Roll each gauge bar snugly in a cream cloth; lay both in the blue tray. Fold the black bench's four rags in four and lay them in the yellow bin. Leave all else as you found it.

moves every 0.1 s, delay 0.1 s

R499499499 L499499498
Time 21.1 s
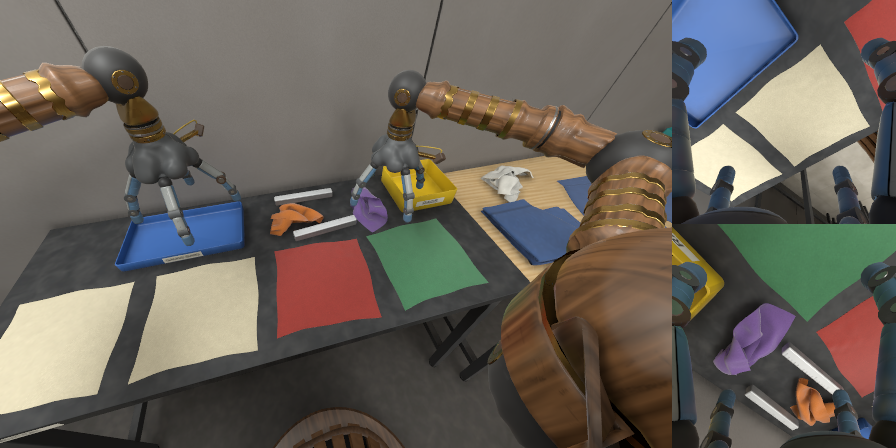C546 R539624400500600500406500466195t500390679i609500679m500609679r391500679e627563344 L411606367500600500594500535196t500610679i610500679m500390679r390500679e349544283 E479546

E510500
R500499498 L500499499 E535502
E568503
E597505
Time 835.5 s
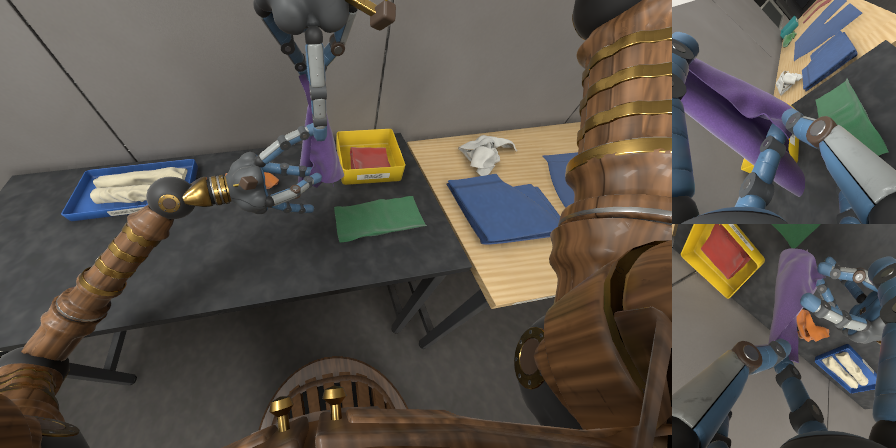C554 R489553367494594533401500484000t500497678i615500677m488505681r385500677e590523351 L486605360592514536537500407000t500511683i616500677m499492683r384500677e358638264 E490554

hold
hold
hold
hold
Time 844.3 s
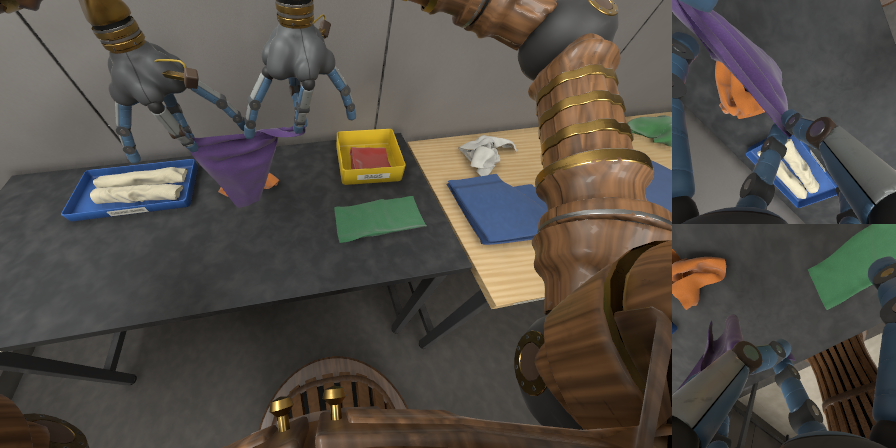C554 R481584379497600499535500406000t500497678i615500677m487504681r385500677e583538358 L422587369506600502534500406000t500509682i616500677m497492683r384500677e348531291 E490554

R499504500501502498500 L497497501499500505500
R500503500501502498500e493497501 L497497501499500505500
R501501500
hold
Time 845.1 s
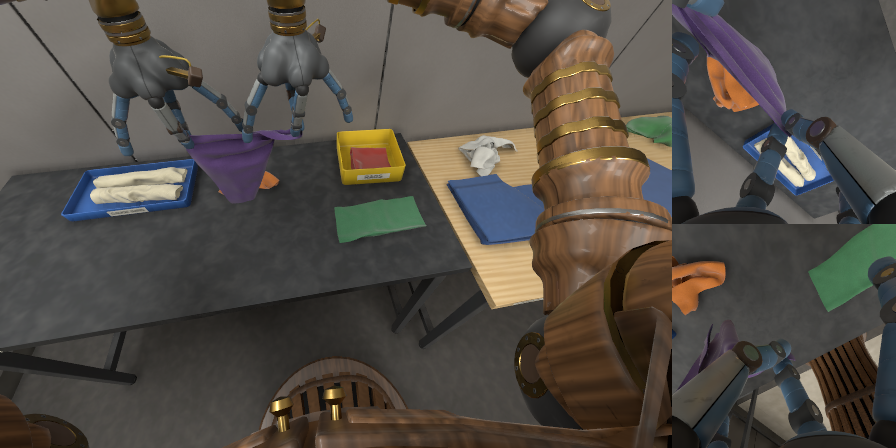C554 R480586379499600500533500406000t500497678i615500677m487504681r385500677e581537359 L420586369501600500533500406000t500509682i616500677m497492683r384500677e350528293 E490554

hold
hold
hold
hold
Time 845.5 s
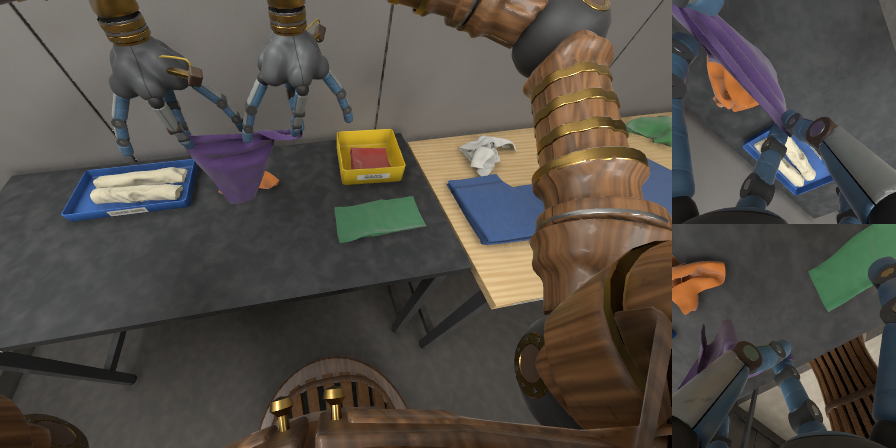C554 R480586379499600500533500406000t500497678i615500677m487504681r385500677e581537359 L420586369501600500533500406000t500509682i616500677m497492683r384500677e350528293 E490554

hold
hold
hold
hold
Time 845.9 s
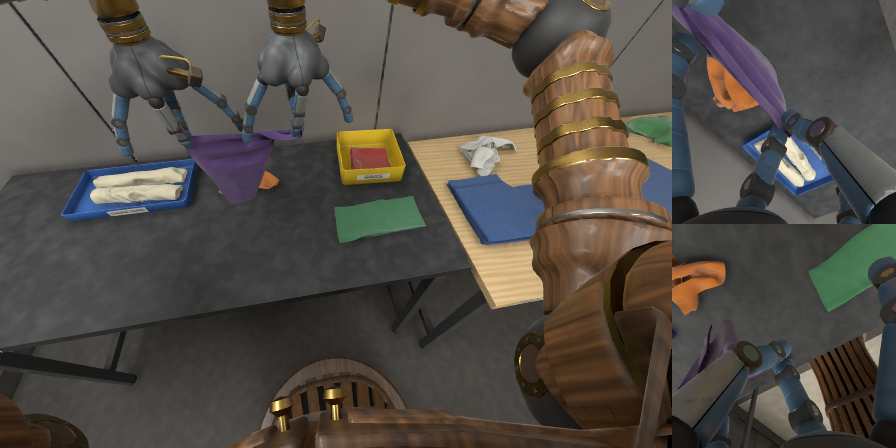C554 R480586379499600500533500406000t500497678i615500677m487504681r385500677e581537359 L420586369501600500533500406000t500509682i616500677m497492683r384500677e350528293 E490554

hold
hold
hold
hold
hold
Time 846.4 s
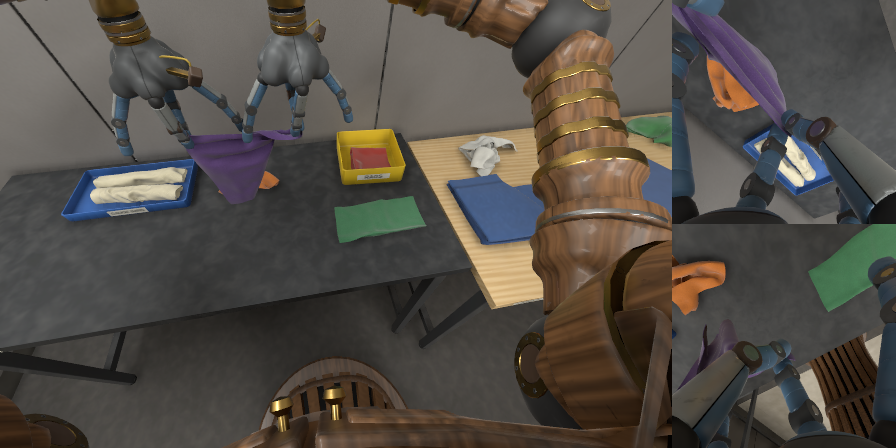C554 R480586379499600500533500406000t500497678i615500677m487504681r385500677e581537359 L420586369501600500533500406000t500509682i616500677m497492683r384500677e350528293 E490554

hold
hold
hold
hold
hold
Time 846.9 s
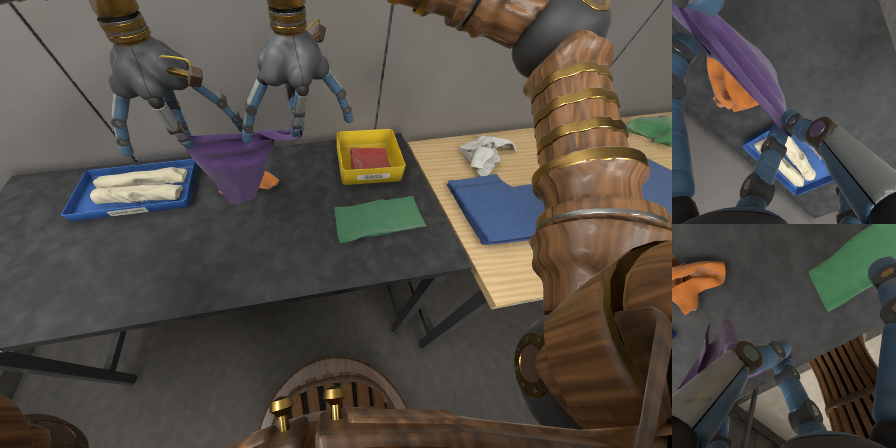C554 R480586379499600500533500406000t500497678i615500677m487504681r385500677e581537359 L420586369501600500533500406000t500509682i616500677m497492683r384500677e350528293 E490554

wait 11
R503495499500500499500 L500502498501500498500
R501490498 L500503498502499495500
R499487497 L500504498503499492500
R499486496501499500500 L501504498504499491500
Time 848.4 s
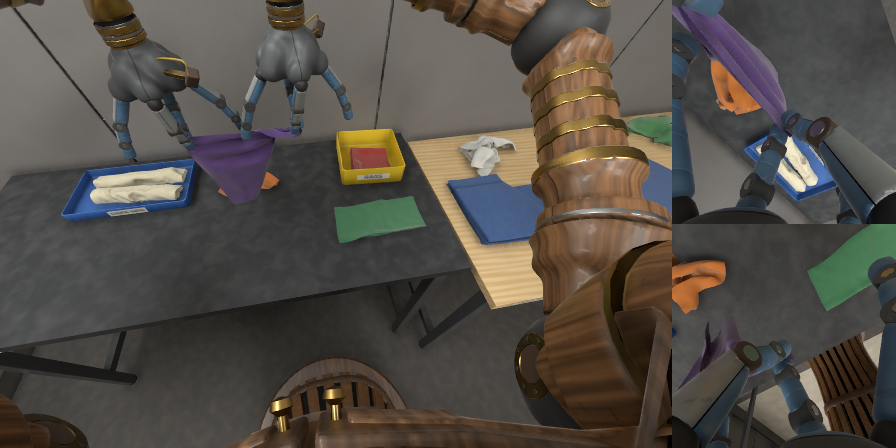C554 R480584379499600499534500406000t500497678i615500677m487504681r385500677e580536359 L421587369506600502534500406000t500509682i616500677m497492683r384500677e348530291 E490554

R498484497501498500500 L502505498504499490500
R498483497e492491499 L503505498504499489500
R497483497500499500500e492489498 L503505499505499487500
R496482496500499500500 L504505499506499487500e485530484
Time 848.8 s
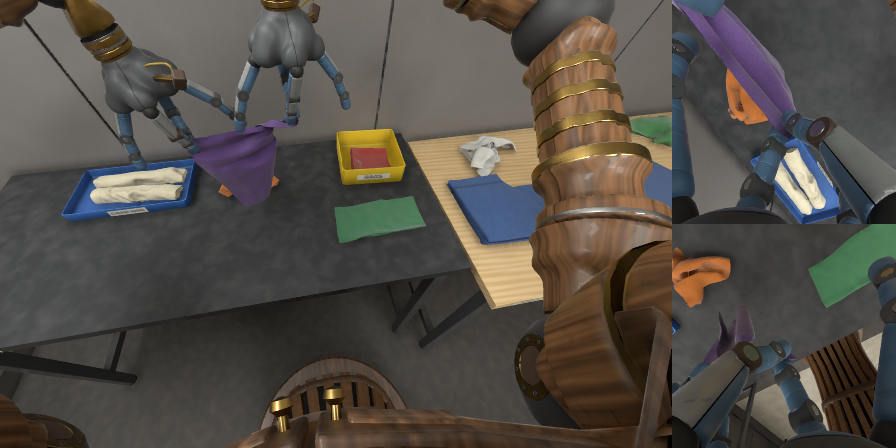C554 R478577378499600500536500407000t500497678i615500677m487504681r385500677e578533358 L422589369521597508535500406000t500509682i616500677m497492683r384500677e342539286 E490554

R495482496 L505506498505499487500e487530485
R495482496500501500500 L505506498505499486500e488533485
R495483496500504500500 L506505499505500486500e490536487
R494483496500507500500 L506504499505500487500
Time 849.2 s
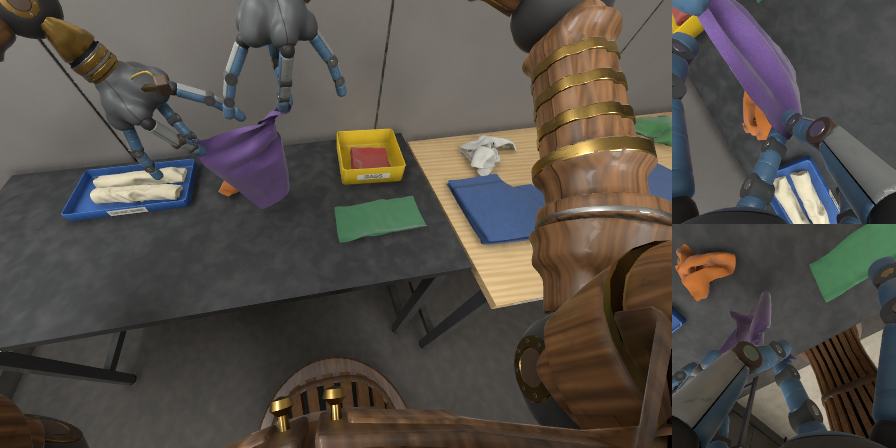C554 R475568377500600500534500406000t500497678i615500677m487504681r385500677e574527357 L424592369542589516536500407000t500509682i616500677m497492683r384500677e335555276 E490554

R494484497500510500500 L506505498505500488500
R493484496500513500500 L506505498505501489500
R493486496500514500500 L506505499504501490500
R493487496500515500500e490487496 L506504499503501490500
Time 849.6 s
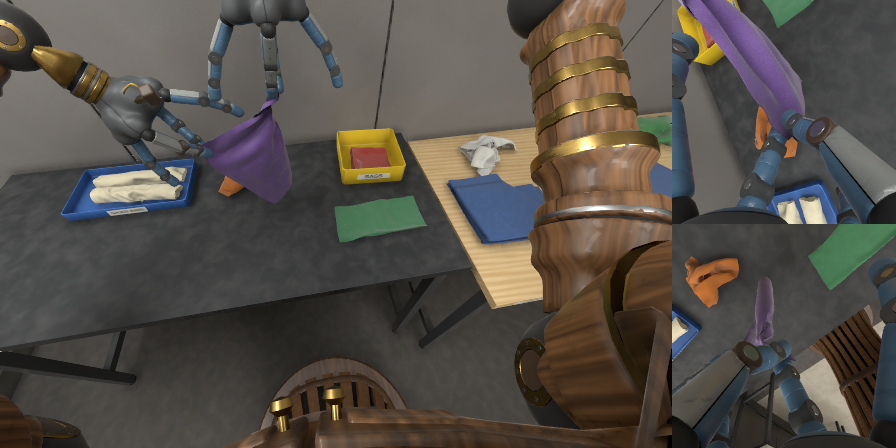C554 R472562376500600500518500402000t500497678i615500677m487504681r385500677e571523356 L427593369555581521536500407000t500509682i616500677m497492683r384500677e333566272 E490554

R494488497500515500500 L506504499503501491500
R494488496500514500500 L506504498504501492500
R494490496500513500500 L506503498504501492500
R495491497500512500500 L505502499503501493500
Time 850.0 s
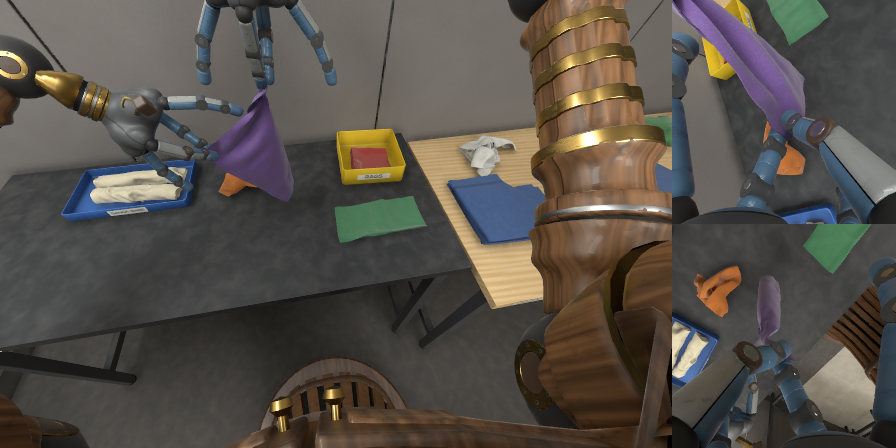C554 R468557375500600500494500400000t500498678i615500677m487504680r385500677e566517354 L430596369567570524534500406000t500509682i616500677m497492683r384500677e333582267 E490554

R495492498500510501500 L504502499502500494500
R496494498500510501500e493493497 L504501499502500495500
R499496498500519500500e496490495 L503500499
R501498498500530500500e498490495
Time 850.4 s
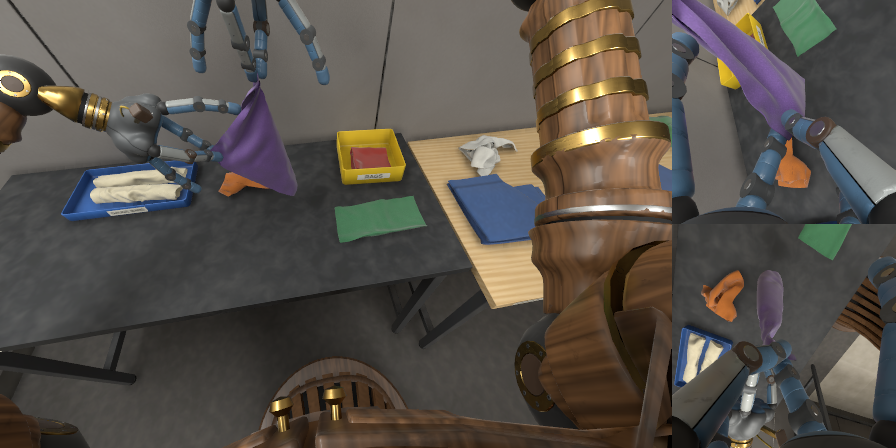C554 R466554374500600500472499404000t500498678i615500677m487504680r385500677e564513352 L431596369572564526534500406000t500509682i616500677m497492683r384500677e333588266 E490554

R502499499500535500500 L501499499500500500500
R502499499500535500500e498503502
R501499499500535500500
R501500499500535501500
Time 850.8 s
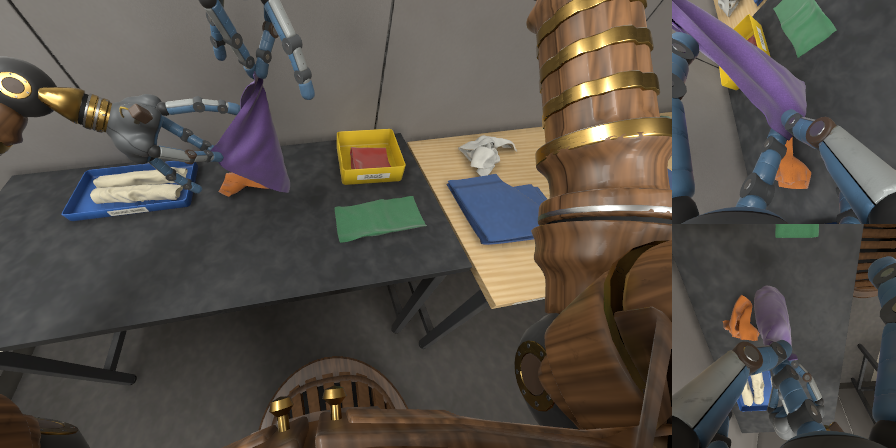C554 R466554374500600500431500427000t500499677i615500677m485503680r385500677e564511351 L431596369572564526534500406000t500509682i616500677m497492683r384500677e333588266 E490554

R502499499501535501500e499504502
R503499499501536501500
R502499499500535500500 L502499499
R501498498499535500500e495505503
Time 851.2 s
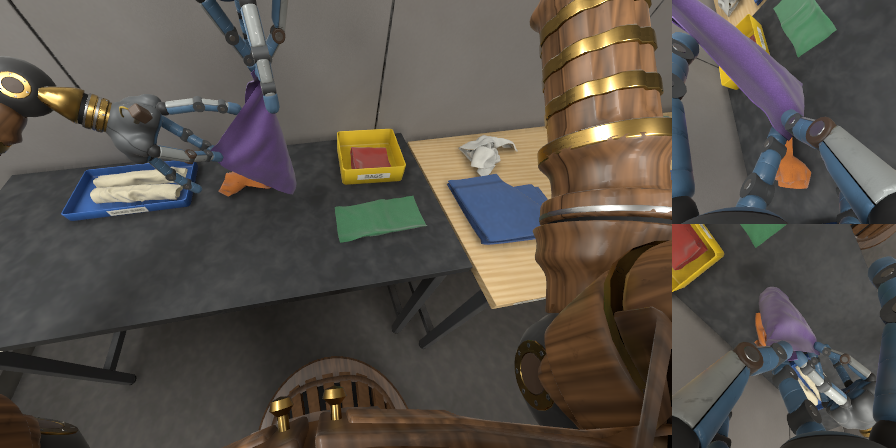C554 R466555374500600500403500475000t500500677i615500677m485502679r385500677e565511351 L431596369572564526534500406000t500509682i616500677m497492683r384500677e333588266 E490554

R501499498500535500500
R501500500500535500500
R502498499500535500500m515480489e497505503
R502499499500535500500
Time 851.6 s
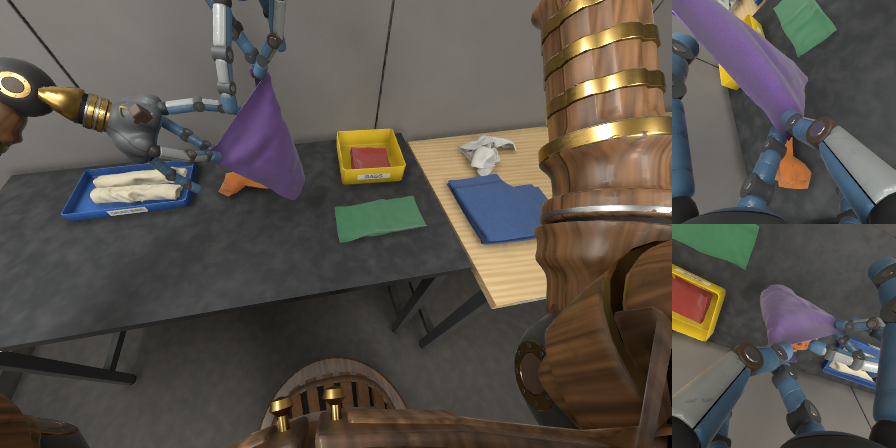C554 R466554374500600500404500529000t500501676i615500677m485501679r385500677e564510350 L431596369572564526534500406000t500509682i616500677m497492683r384500677e333588266 E490554

R502500499500535500500
R502498499500536500500e498504502
R502498499500536501500
R501500499500535501500
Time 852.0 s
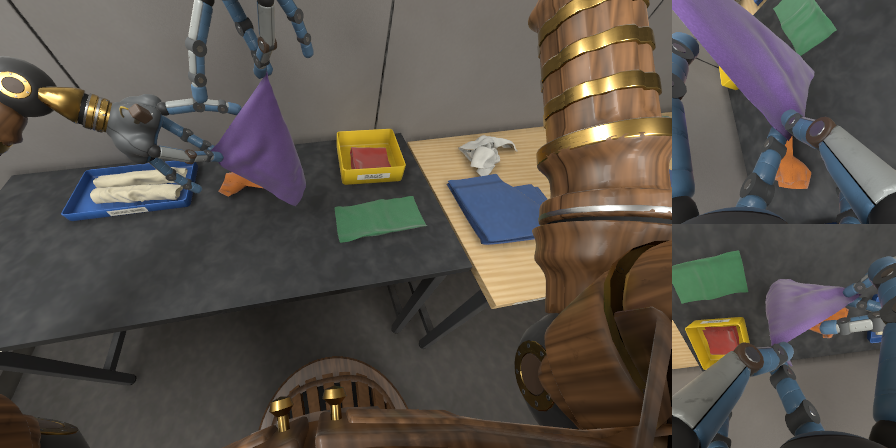C554 R466554374500600500434500575000t500501676i615500677m484499678r385500677e564511351 L431596369572564526534500406000t500509682i616500677m497492683r384500677e333588266 E490554

R502499498500535500500e496505503
R502499498499535500500
R501500500499535500500
R501499499500535500500e497503502
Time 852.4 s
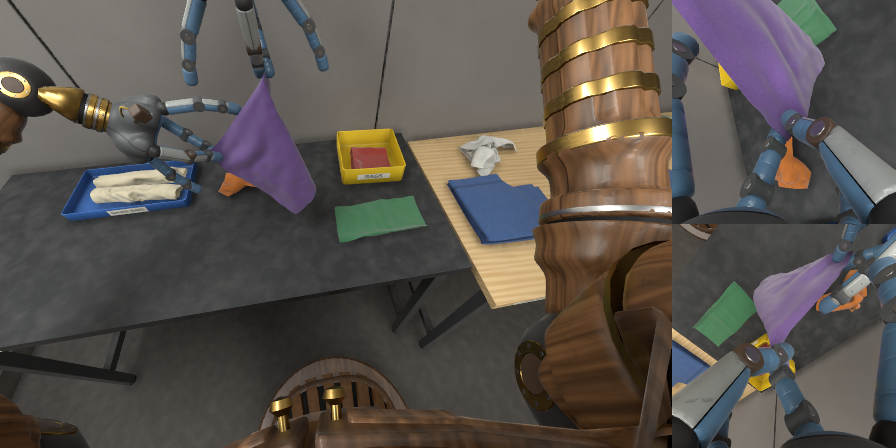C554 R466554374500600499483501598000t500501676i615500677m484497677r385500677e564511351 L431596369572564526534500406000t500509682i616500677m497492683r384500677e333588266 E490554

R502499498500535500500
R502499499500535500500e499499500
R502498499500535500500e497505503
R502499499500535501500
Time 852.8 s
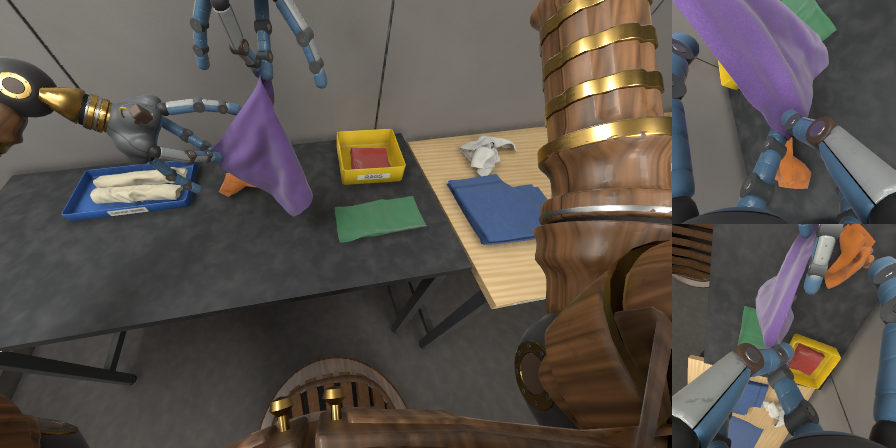C554 R466554374500600500537500593000t500502675i615500677m484496676r385500677e564511351 L431596369572564526534500406000t500509682i616500677m497492683r384500677e333588266 E490554

R501500499500535501500e499499499
R501499499500535500500e496504503
R501499498500535500500
R502500499500536500500
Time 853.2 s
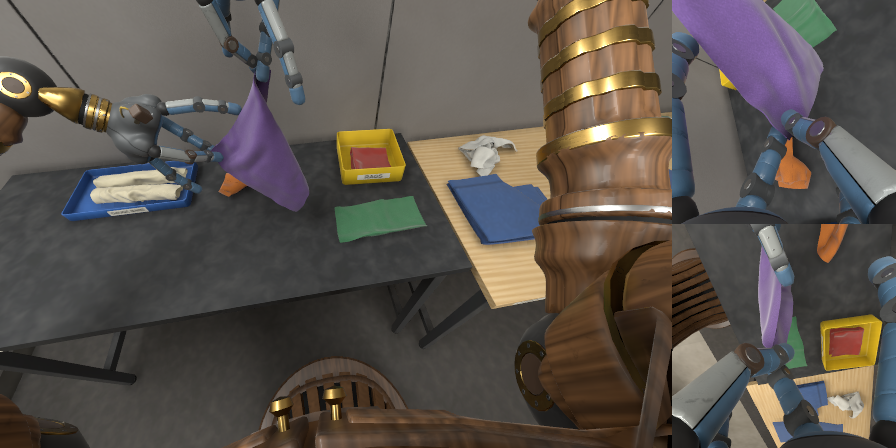C554 R466555374500600499580501560000t500502675i615500677m484494675r385500677e564511351 L431596369572564526534500406000t500509682i616500677m497492683r384500677e333588266 E490554

R502499499500536500500
R502499499500533500500
R501499498500520500500
R502499499
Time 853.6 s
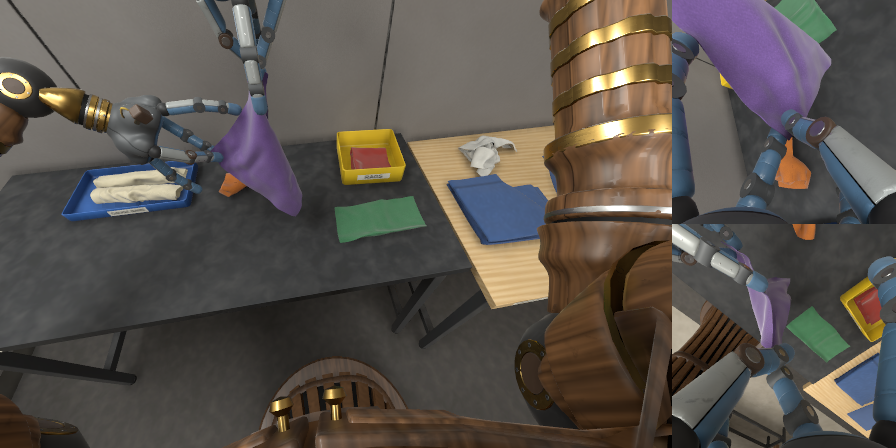C554 R466555374500600500599500512000t500503675i615500677m484494675r385500677e565507349 L431596369572564526534500406000t500509682i616500677m497492683r384500677e333588266 E490554

hold
hold
hold
hold
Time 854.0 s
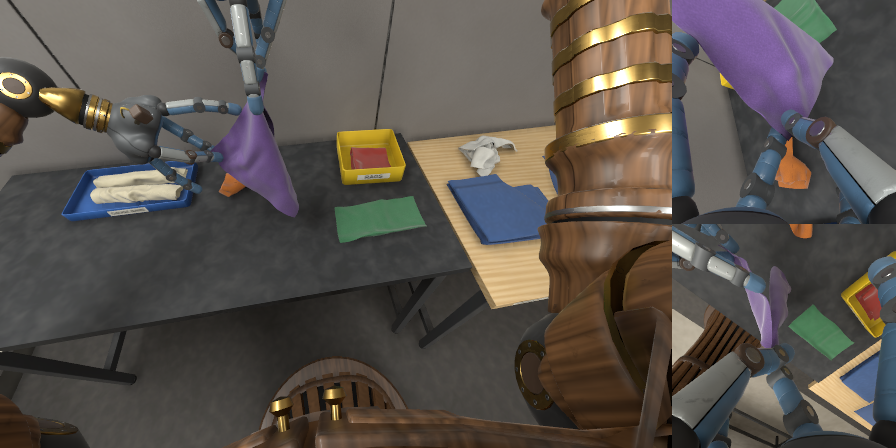C554 R466555374500600499599500512000t500503675i615500677m484494675r385500677e565507349 L431596369572564526534500406000t500509682i616500677m497492683r384500677e333588266 E490554

hold
hold
hold
hold
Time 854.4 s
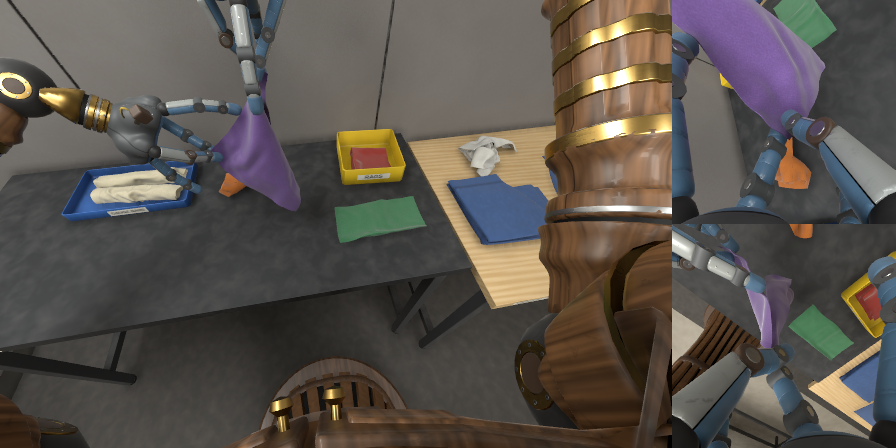C554 R466555374500600499599500512000t500503675i615500677m484494675r385500677e565507349 L431596369572564526534500406000t500509682i616500677m497492683r384500677e333588266 E490554

hold
hold
hold
hold
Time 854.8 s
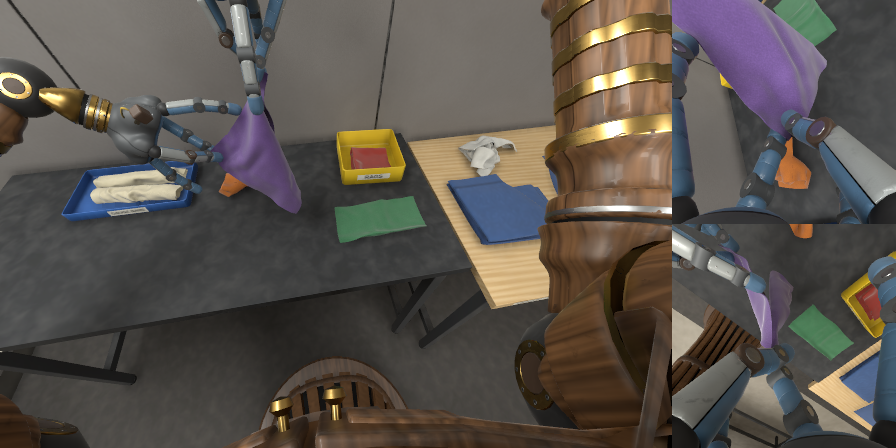C554 R466555374500600499599500512000t500503675i615500677m484494675r385500677e565507349 L431596369572564526534500406000t500509682i616500677m497492683r384500677e333588266 E490554

hold
hold
hold
hold
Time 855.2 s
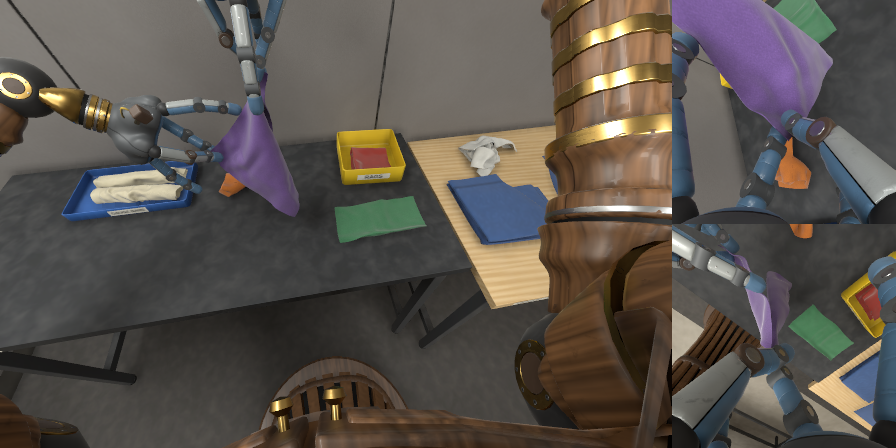C554 R466555374500600499599500512000t500503675i615500677m484494675r385500677e565507349 L431596369572564526534500406000t500509682i616500677m497492683r384500677e333588266 E490554

hold
hold
hold
hold
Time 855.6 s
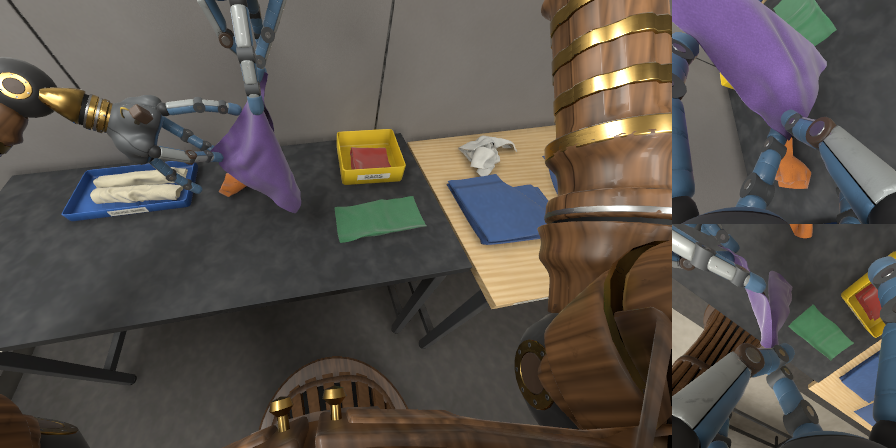C554 R466555374500600499599500512000t500503675i615500677m484494675r385500677e565507349 L431596369572564526534500406000t500509682i616500677m497492683r384500677e333588266 E490554

hold
hold
hold
hold
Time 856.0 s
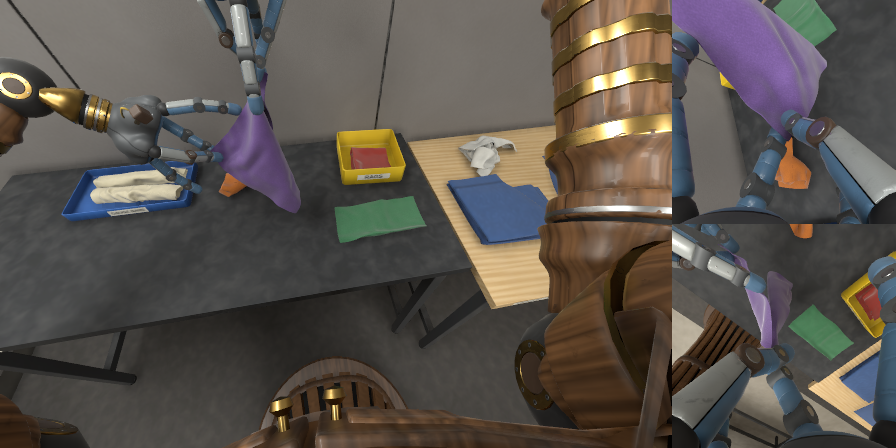C554 R466555374500600499599500512000t500503675i615500677m484494675r385500677e565507349 L431596369572564526534500406000t500509682i616500677m497492683r384500677e333588266 E490554

hold
hold
R503502500 L501498499499501502500
R505504501 L500497499498501504500
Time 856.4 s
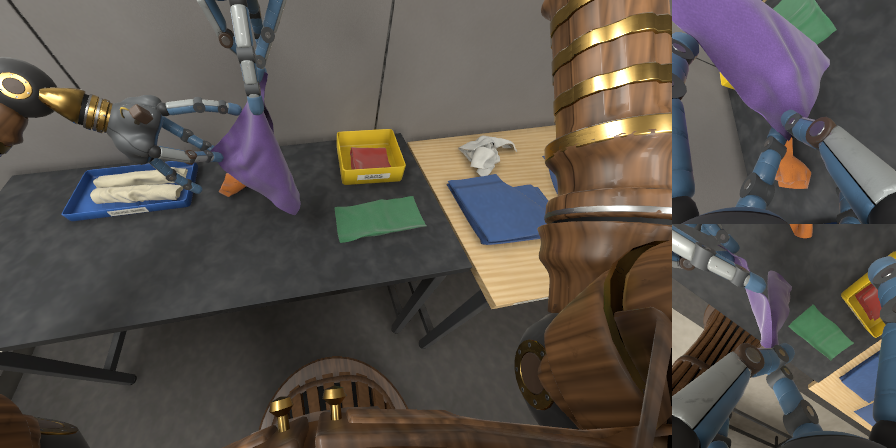C554 R466555374500600500599500512000t500503675i615500677m484494675r385500677e565507349 L431596369572564526533500406000t500509682i616500677m497492683r384500677e333588266 E490554

R507506502 L499496500498501506500
R508507502 L498495500498501507500
R508507503 L498495499498501508500
R508508503 L499495499498502508500
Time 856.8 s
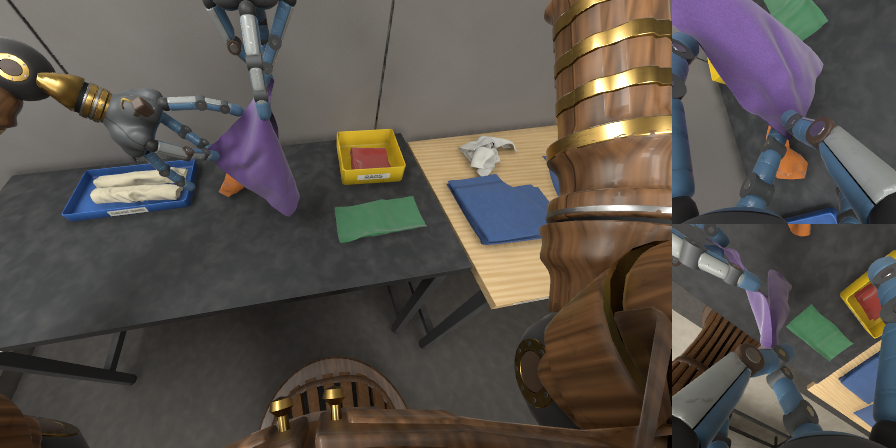C554 R468558375500600499599500512000t500503675i615500677m484494675r385500677e567509349 L429595369566572522532500405000t500509682i616500677m498492683r384500677e333581269 E490554

R508510503 L498494499497502509500
R508511503 L497494499497501510500
R509512503500501500500 L498494499497501510500
R509513503e507505501 L498494500496502511500
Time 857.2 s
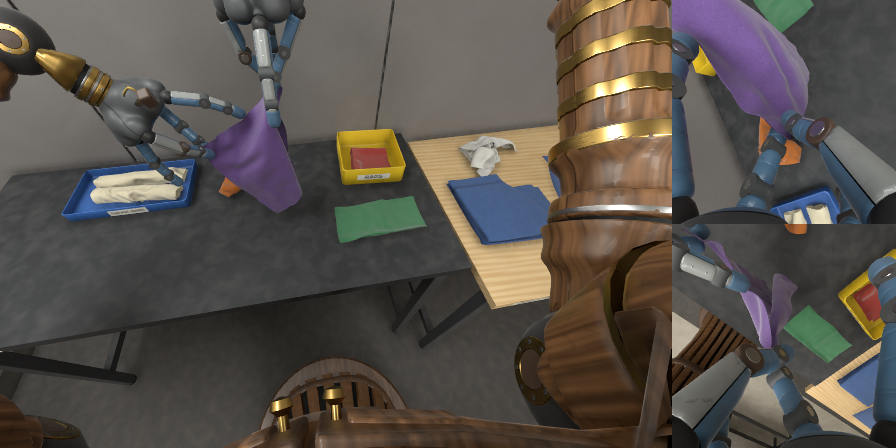C554 R471563377500600499599500512000t500503675i615500677m484494675r385500677e570511350 L427594369556581518530500405000t500509682i616500677m498492683r384500677e333570273 E490554

R508513502 L497494500496502511500
R508513502 L498493499497502511500
R508515502 L498493499497502512500
R507516501 L498493500497502512500
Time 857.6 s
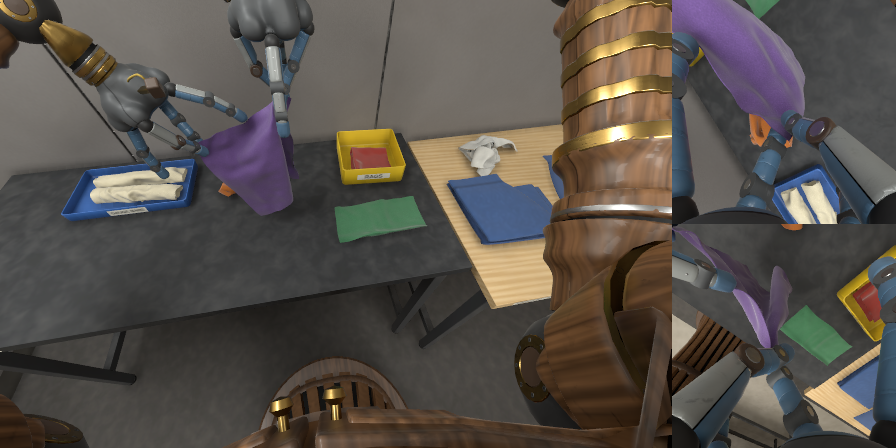C554 R474569379500600500599500511000t500503675i615500677m484493675r385500677e574513351 L425591369542590512527500404000t500509682i616500677m498492683r384500677e336558279 E490554

R507515501 L498494500497502512500
R507515501 L499494499497502512500
R506515501 L499494499497502512500
R506515500 L499494500497502512500
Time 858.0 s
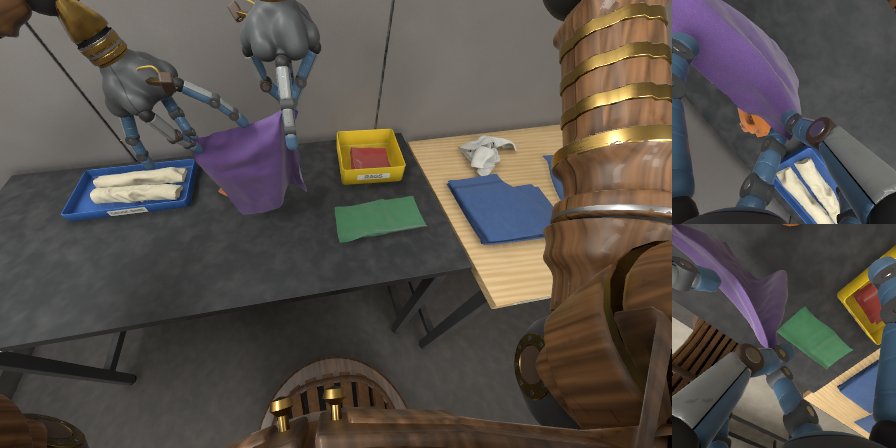C554 R477576380500600499599500511000t500503675i615500677m484493675r385500677e577517352 L423589369526596506524500403000t500509682i616500677m498492683r384500677e340545285 E490554

R506514500 L499494500498501511500
R505513500e503506502 L500494499498501510500
R504512500e502505502 L499495499498501509500
R503511499 L499496499498501508500
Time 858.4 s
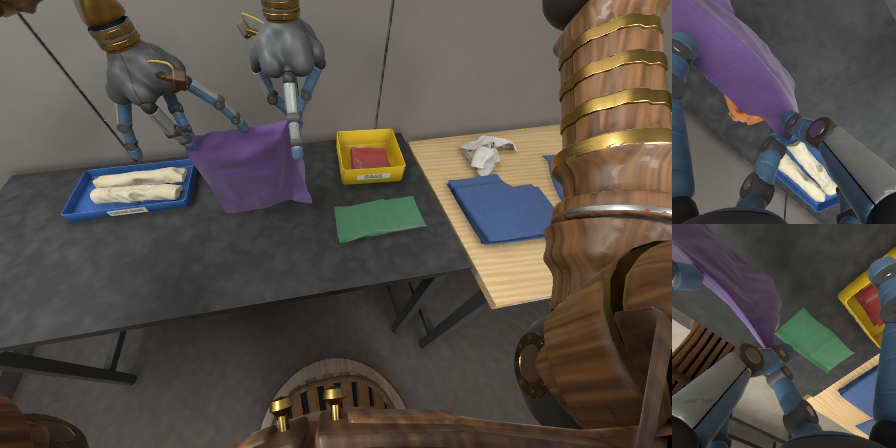C554 R478583380500600499599500511000t500503675i615500677m484493675r385500677e579520353 L421587369510599502522500402000t500509682i616500677m498492683r384500677e346536290 E490554

R503510499 L499496499498501507500
R503509500 L501496500499501506500
L501497499
R502500499
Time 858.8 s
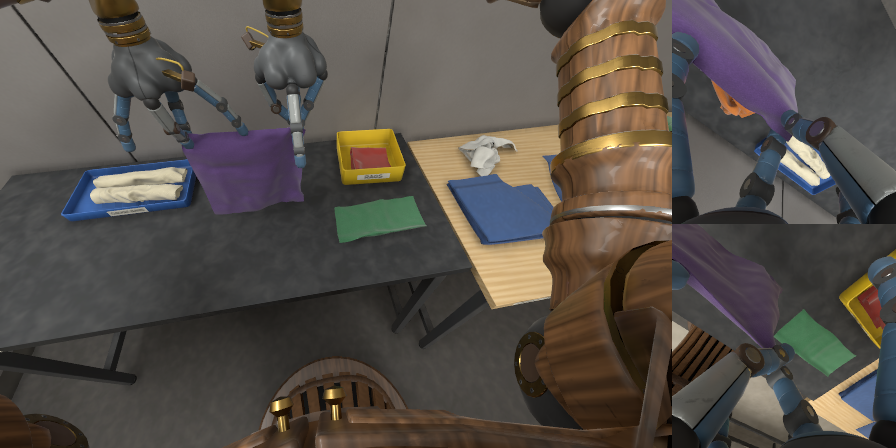C554 R479588380500600499599500511000t500503675i615500677m484493675r385500677e580522354 L421586369501600500520500402000t500509682i616500677m498492683r384500677e350530293 E490554

hold
hold
hold
hold
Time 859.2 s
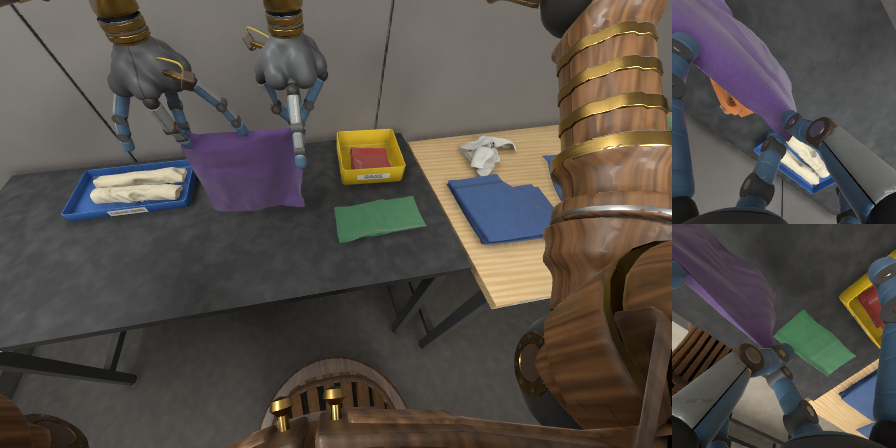C554 R479587380500600499599500511000t500503675i615500677m484493675r385500677e580522354 L420586369501600500520500402000t500509682i616500677m498492683r384500677e350530293 E490554

hold
hold
hold
hold
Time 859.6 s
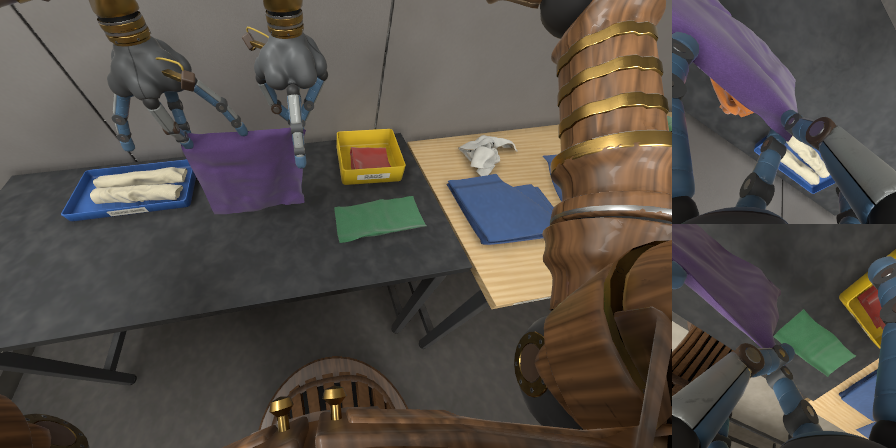C554 R479588380500600499599500511000t500503675i615500677m484493675r385500677e580522354 L420586369501600500520500402000t500509682i616500677m498492683r384500677e350530293 E490554

hold
hold
hold
hold
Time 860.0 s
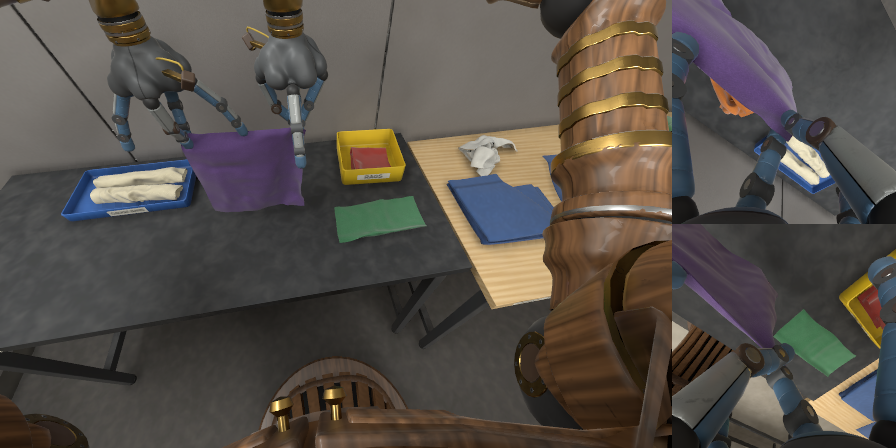C554 R479588380500600499599500511000t500503675i615500677m484493675r385500677e580522354 L420586369501600500520500402000t500509682i616500677m498492683r384500677e350530293 E490554

hold
hold
hold
hold
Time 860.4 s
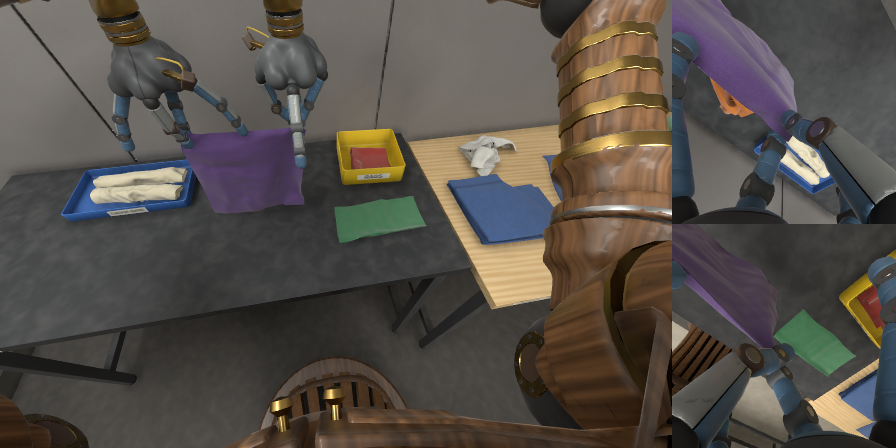C554 R479588380500600499599500511000t500503675i615500677m484493675r385500677e580522354 L420586369501600500520500402000t500509682i616500677m498492683r384500677e350530293 E490554

hold
hold
R501504502501498500500 L501504501500502501500
R501509504501496500500 L500509504500503501500
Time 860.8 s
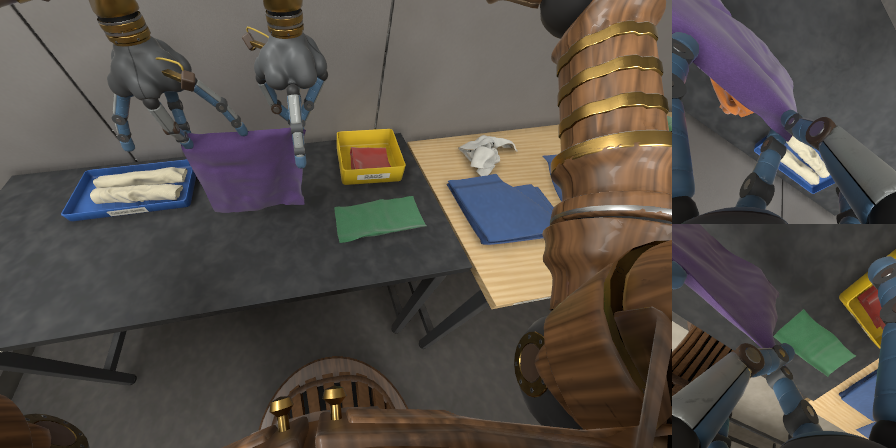C554 R479588381500600500599500512000t500503675i615500677m484493675r385500677e580523354 L420587370500600500519500402000t500509682i616500677m498492683r384500677e350530294 E490554

R501511504500495501500 L500511504500504500500
R500511503500495501500 L500511503500504500500
R500512502500495500500 L501512502500504500500
R501512500500494500500 L501512500500504500500
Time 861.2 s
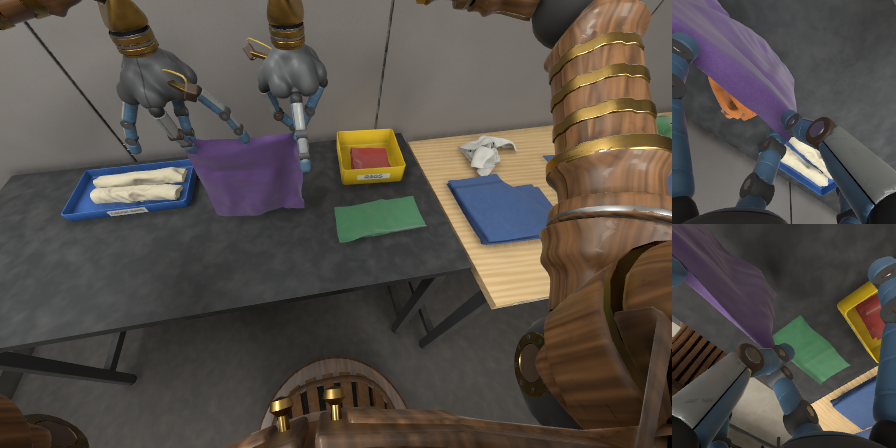C554 R479593383500600500598500519000t500503675i615500677m484493675r385500677e580526355 L420592371500600500514500401000t500509682i616500677m498492683r384500677e350533295 E490554

R501513498500494500500 L501513498500504500500
R501514496500494500500e501507502 L501513496501503500500
R502514491501494500500 L502513491
R503513486501494500500 L504513486500501500500e496504496
